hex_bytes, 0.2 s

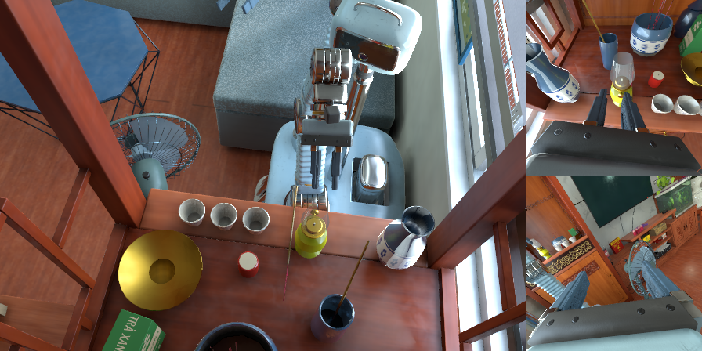R -85 1009 1188, -51 7 -86, -80 31 51, 94. L 131 788 429, -2 59 -81, -97 19 17, 27. Camera 1966, 1 87 49, 100 -1 0

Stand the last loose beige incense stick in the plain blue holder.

8018027FC8008008000005CF94E81A86663C7CBAD2
